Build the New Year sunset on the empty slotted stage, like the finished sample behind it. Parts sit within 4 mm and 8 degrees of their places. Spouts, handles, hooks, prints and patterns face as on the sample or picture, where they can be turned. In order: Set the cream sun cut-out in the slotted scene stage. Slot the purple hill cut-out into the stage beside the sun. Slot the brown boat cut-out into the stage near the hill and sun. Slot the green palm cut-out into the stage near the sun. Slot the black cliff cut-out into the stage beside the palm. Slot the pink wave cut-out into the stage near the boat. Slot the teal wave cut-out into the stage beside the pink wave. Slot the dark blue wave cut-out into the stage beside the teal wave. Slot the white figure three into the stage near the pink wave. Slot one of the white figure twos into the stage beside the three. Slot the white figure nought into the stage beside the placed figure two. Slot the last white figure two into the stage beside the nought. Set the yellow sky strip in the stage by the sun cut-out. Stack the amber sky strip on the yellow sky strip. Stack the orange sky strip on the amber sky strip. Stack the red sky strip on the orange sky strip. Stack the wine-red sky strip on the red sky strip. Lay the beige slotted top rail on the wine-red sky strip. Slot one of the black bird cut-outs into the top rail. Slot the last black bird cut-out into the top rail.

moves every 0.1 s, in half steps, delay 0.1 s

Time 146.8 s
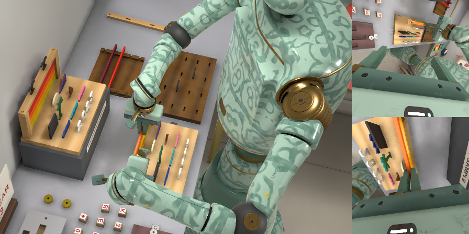C553 R506879522500600500402500522005e531835588 L506832454515577562518436575110e568800406

R502506501e509506499
Re509506499
hold
hold
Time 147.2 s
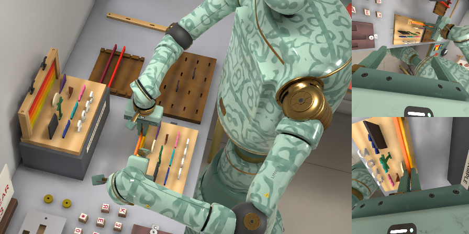C553 R506880522500600500402500522005e532836588 L506832454515577562518436575110e568800406

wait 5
R502508501
R501522503
R502538501
R500548500
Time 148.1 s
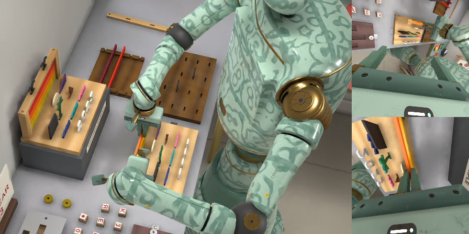C553 R506882522500600500402500522005e533836588 L506832454515577562518436575110e568800406

R500544500
R502536501
R502526501
R500516500
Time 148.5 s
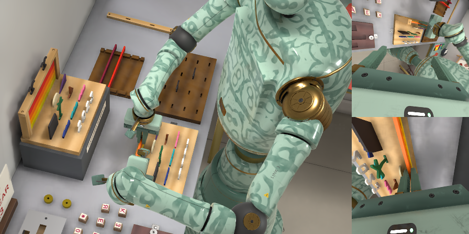C553 R506892522500600500402500522005e536838587 L506832454515577562518436575110e568800406

R500508500
R501504503500500500500
R501502503
hold
R501502503500500500517
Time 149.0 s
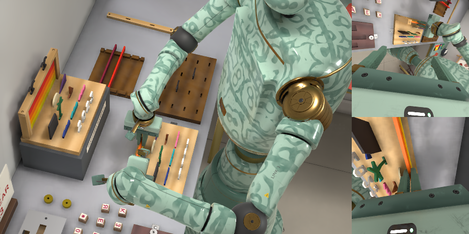C553 R506894521500600499402500522005e536839588 L506832454515577562518436575110e568800406

hold
hold
hold
hold
R500494500
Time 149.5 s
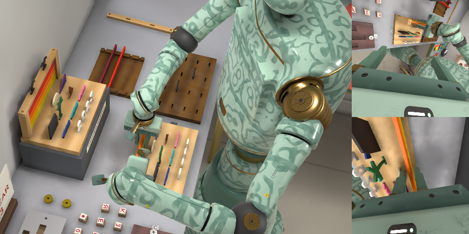C553 R506894522500600499402500522022e536839588 L506832454515577562518436575110e568800406

R500490500
R500484500
R500478500
R502466505
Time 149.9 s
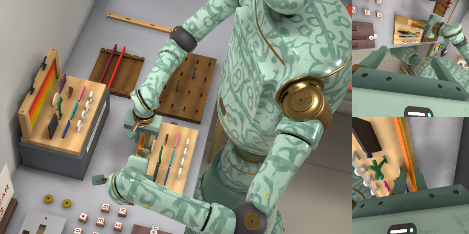C553 R506892522499600499402500522022e536839588 L506832454515577562518436575110e568800406

R505454515
R512440538
R514432562
R511438583
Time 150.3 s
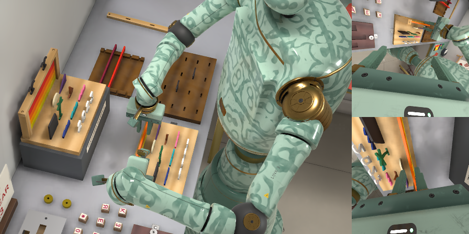C553 R508880527499600499402499522022e534837593 L506832454515577563518436575110e568800406

R506450596e496476588
R498466606e509476593
R490482609e520476592
R482496608e529478585
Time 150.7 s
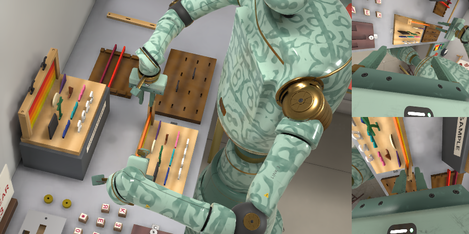C553 R508871548499600499402499522022e534832612 L506832454515577563518436575110e568800406

R476508608503500499500e536480577
R468520606e540482566
R463528602e540486555
R461536596e536490543
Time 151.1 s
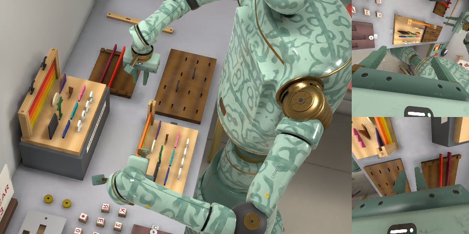C553 R502873571500600500402500522022e541828629 L506832454515577562518436575110e568800406

R460542594e531492532
R457548589e524496521
R455554584e516500510
R454560581e509506499
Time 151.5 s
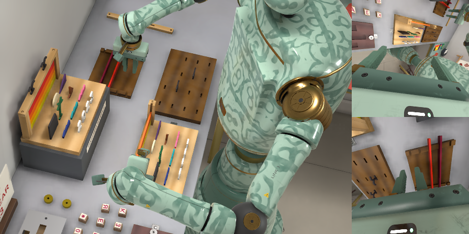C553 R492883591500600500402500522022e548826636 L506832454515577562518436575110e568800406

R454564575
R459568562
R465566551
R476554530
